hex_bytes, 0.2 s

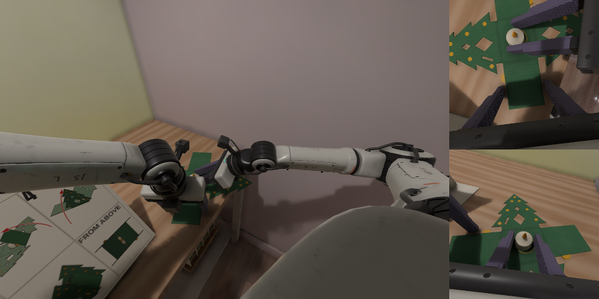R -100 428 387, -76 60 26, 33 0 95, 44. L -106 437 277, 2 96 28, 100 -1 -5, 90. Base. Camera 452, 0 62 78, 100 0 0

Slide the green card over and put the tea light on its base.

8008008008008008009798008008008008008004CF800800800
